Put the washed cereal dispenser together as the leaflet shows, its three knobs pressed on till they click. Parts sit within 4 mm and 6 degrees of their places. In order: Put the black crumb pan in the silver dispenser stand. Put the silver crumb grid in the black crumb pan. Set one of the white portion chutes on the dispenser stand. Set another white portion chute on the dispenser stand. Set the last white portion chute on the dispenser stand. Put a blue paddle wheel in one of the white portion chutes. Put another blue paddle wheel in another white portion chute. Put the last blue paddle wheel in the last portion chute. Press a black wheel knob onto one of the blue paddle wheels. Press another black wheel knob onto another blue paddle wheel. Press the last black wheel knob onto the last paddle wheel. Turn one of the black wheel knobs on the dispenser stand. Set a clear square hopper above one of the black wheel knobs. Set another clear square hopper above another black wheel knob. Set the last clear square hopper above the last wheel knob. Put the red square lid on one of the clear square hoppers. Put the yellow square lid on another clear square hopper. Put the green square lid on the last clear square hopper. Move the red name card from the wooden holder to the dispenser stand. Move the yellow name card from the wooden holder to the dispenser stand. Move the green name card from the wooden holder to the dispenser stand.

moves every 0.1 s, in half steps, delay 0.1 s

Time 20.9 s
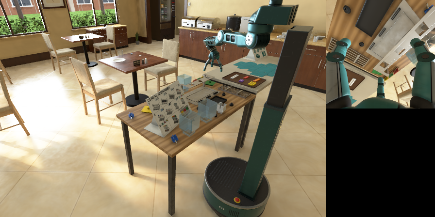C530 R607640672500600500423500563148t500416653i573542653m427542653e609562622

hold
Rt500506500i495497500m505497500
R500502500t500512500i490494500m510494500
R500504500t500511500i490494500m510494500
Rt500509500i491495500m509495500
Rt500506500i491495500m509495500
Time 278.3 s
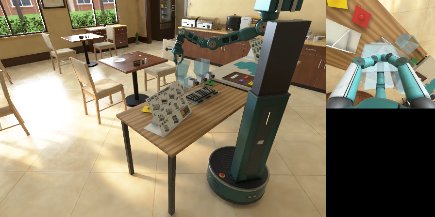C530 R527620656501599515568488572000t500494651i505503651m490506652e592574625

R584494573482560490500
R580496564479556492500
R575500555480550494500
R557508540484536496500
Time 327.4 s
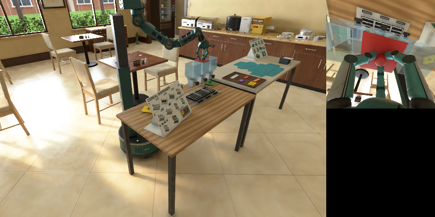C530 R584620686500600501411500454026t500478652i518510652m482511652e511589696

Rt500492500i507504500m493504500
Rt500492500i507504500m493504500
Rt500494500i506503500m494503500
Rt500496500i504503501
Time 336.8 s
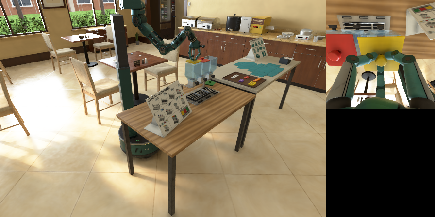C530 R562615665500600500403500477021t500482652i517510651m483510652e499598686

hold
hold
hold
R498500501502502499500
R498504501503502498500
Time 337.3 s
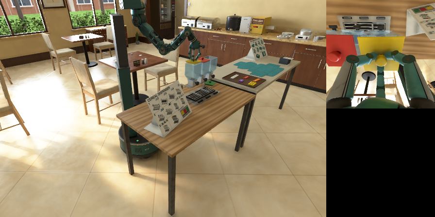C530 R562616665500600500403500477021t500482652i517510651m483510652e499599686

R500506500503502498500
R500508500
R500510500
R500512500i476485484m524485484
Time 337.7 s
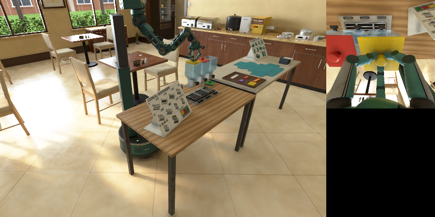C530 R562617665501600502402502478021t500482652i517510651m483510652e498600686

R500510500m524485484
R500510500i476485484m524484484
R500510500i476485484m524484484
R498510501i476485484m524484484
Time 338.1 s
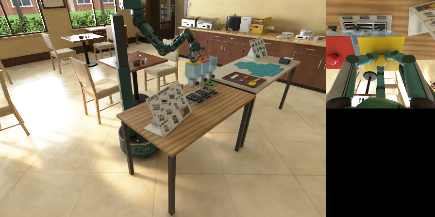C530 R562620665501600502402502478021t500482652i517510651m483510652e497601687

Ri476485484m524484484
R500500500i476485485m524484485
Ri476485485m524484485
Ri476485484m524484484
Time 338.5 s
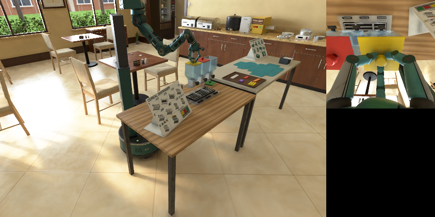C530 R562620665501600502402502478021t500482652i517510651m483510652e497601687

Ri476485484m524484484
Ri476485484m524484484
Ri476485485m524484485
Ri477486486m523485486
Rt500510495i488493494m512492494
Rt500499500i499500500m501500500
Ri501500500m499500500
Rt500499500i501501500m499501500
Rt500499500i501501500m499501500
Rt500497500i502501500m497501500
Rt500492500i507504500m494504500
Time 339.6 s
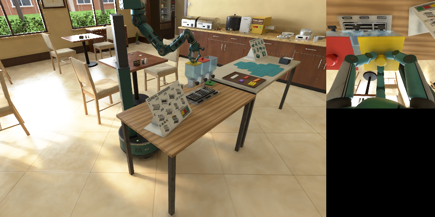C530 R562620665501600502402502478026t500480652i519511652m482511652e497601687

Rt500493500i508505500m493504500
Ri508505501m493504500
Ri506504501m495503500
Rm496502501
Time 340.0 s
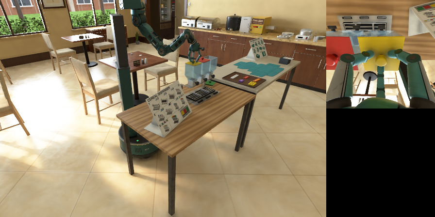C530 R562620665501600502402502478040t500472652i525515651m475514652e497601687

Ri504502502m500500501
Rm502499501
Rm503498500
Ri502501501
Ri501501501
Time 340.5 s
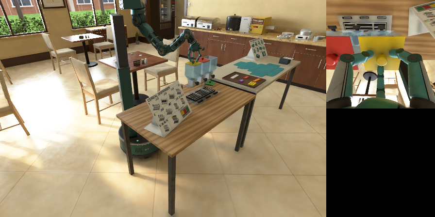C530 R562620665501600502402502478043t500472652i528516652m474515653e497601687

Rt500498500i503501501m499501500
R500492500t500496500i505503501m496502500
R500476500i506503501
R500460504i501501500
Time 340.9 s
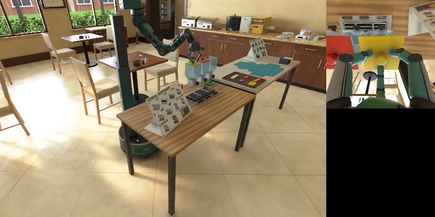C530 R562619665501600502402502479048t500469652i530517653m473515652e497600687

R502454511i497498499
R508462537
R516474570498500501500
R519492589
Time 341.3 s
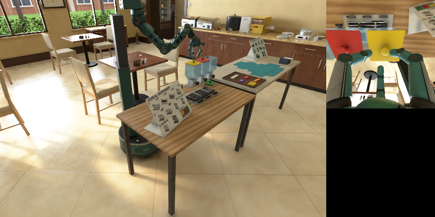C530 R563610671501600502402502479049t500468652i529517652m472516652e501597687

R517512595499500503500
R512522579499500503500
R507522554
R503514528
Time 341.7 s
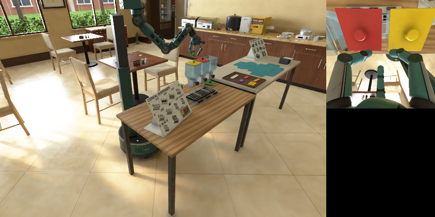C530 R567613689500600500402500479048t500468652i528516652m472516652e503599698

R501506509
R500502500500498500500
R500500500
hold
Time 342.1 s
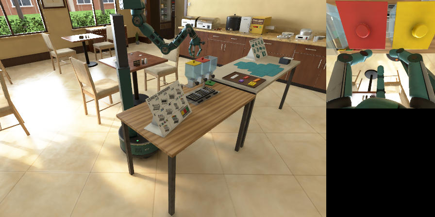C530 R567614691500600500402500478048t500468652i528516652m472516652e502601700

B497500506
B491500519
B483499537
R494496501 B477499552
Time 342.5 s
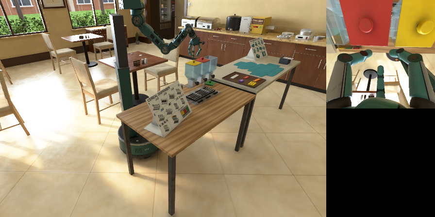C530 R566614696499600500403500474048t500468652i528516652m472516652e501601702

R492496502 B473499559
B472498560
B475499556
B480499542
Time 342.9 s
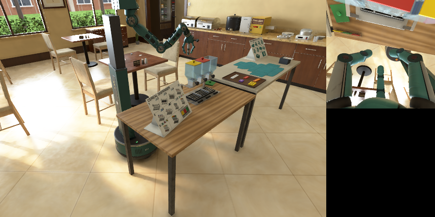C530 R554614717500600500410500457048t500468652i528516652m472516652e491601711

B488500525
B498500510
R506502499 B509500511
B521500524
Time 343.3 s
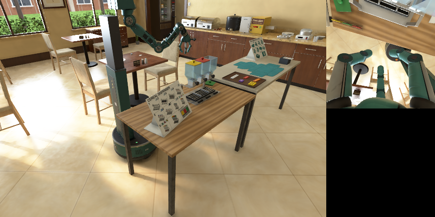C530 R549614724500600500413500451048t500468652i528516652m472516652e486601715

R505504509 B533501541
B543502554
B550503563
R502502508 B554503567
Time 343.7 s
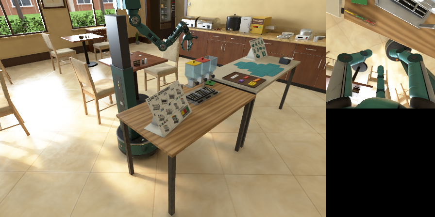C530 R558614753500600501420500440048t500468652i528516652m472516652e494601732

B556503570
B556503570
B552503566
B546503558
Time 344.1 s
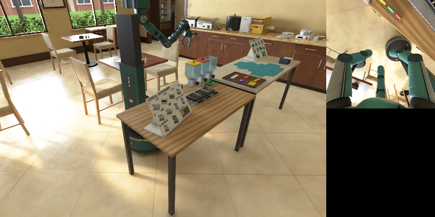C530 R562614800499600500435500424048t500468652i528516652m472516652e505601765

B537502546
B527501531
R497496490 B515501517
R499496487 B507500503
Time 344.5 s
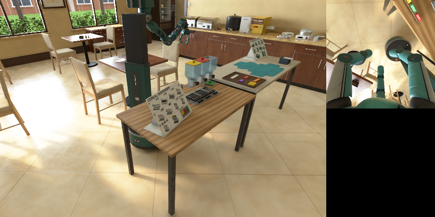C530 R560614830500600499445499416048t500468652i528516652m472516652e507601789

B509500487
B520500471
R505502504 B532499458
B541498445
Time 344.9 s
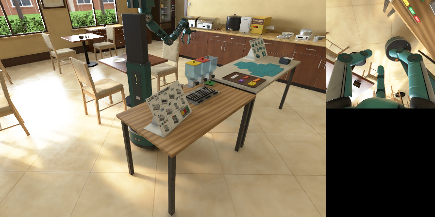C530 R566613826500600501441501419048t500468652i528516652m472516652e511601792

R509508511498502501500 B548498437
B553497432
R501498495 B554497429
B553497430
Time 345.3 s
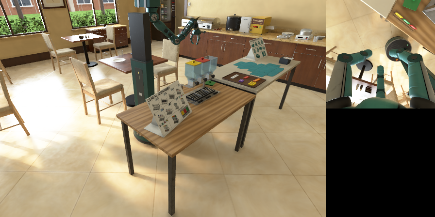C530 R593614821500600500426500433048t500468652i528516652m472516652e530601796

B549497435
B543497443
R498500501 B535498455
B525499469
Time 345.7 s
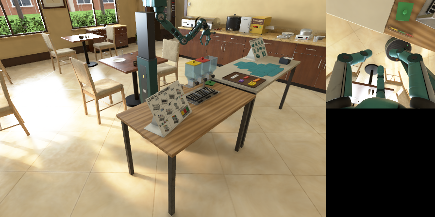C530 R617614808499600500414499449048t500468652i528516652m472516652e551600796

B513499484
R492496498 B501500491
B492500483
B484500466
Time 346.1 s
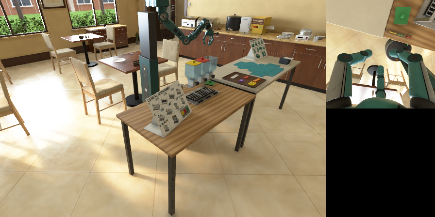C530 R621614804499600500412499453048t500468652i528516652m472516652e557601795

R497498495 B478500450
B474501439
R499498494 B474501436
R498498497 B476501442
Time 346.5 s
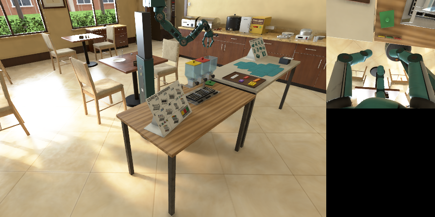C530 R614614776500600500405500468048t500468652i528516652m472516652e550601780

B480501454
B487500470
R505502509 B495500489
hold
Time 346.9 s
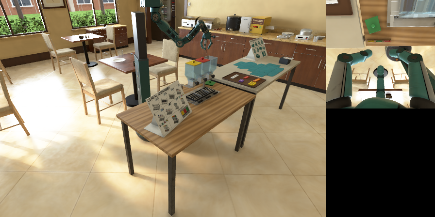C530 R605613755500600500402500479048t500468652i528516652m472516652e542601765

hold
R501502502500498500500
hold
hold
